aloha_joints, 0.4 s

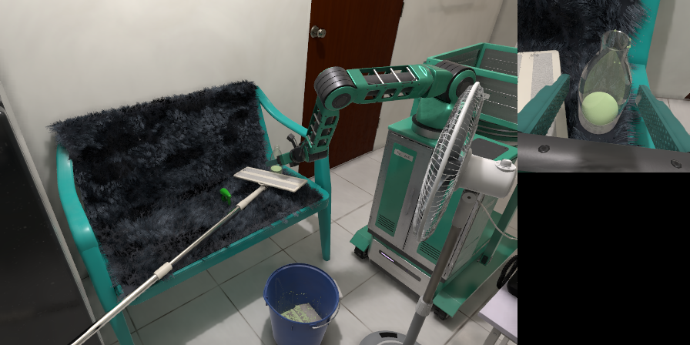R joints 15 82 -25 110 31 -23 -93, 580 -606 498, -4 -82 -57, -100 4 0, 88. Camera 1495 494 1331, -50 -68 -53, -81 59 0
[0.268, 1.427, -0.440, 1.920, 0.542, -0.409, -1.631, 0.69]

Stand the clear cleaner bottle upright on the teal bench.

[0.227, 1.388, -0.430, 1.987, 0.562, -0.407, -1.601, 0.69]
